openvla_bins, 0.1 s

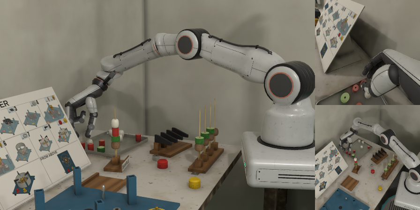R -287 107 1658, 8 99 -13, -98 5 -21, 21, tips 22 45 176, 34 88 178, 9 88 178, -14 57 94, -30 56 85. Base. Camera 522, 0 -98 -21

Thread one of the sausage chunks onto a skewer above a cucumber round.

128 133 130 128 128 128 40 128 128 128 128 128 128 128 128 128 128 128 128 128 128 128 128 128 128
